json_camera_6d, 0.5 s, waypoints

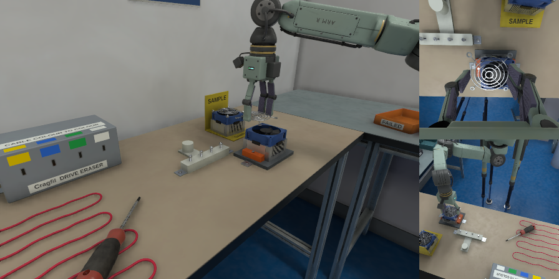R 130 -75 674, -1 92 40, 71 -28 65, 74. Base. Camera 1128, 1 -92 -40
{"arm": {"position": [0.130, -0.075, 0.674], "rotation": [-0.709, -0.293, 0.642, 0.705, -0.276, 0.653], "gripper": 0.074}, "base": [0.000, 0.000, 0.000]}

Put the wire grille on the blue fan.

{"arm": {"position": [0.159, -0.066, 0.676], "rotation": [-0.703, -0.286, 0.651, 0.711, -0.272, 0.648], "gripper": 0.070}, "base": [0.000, 0.000, 0.000]}
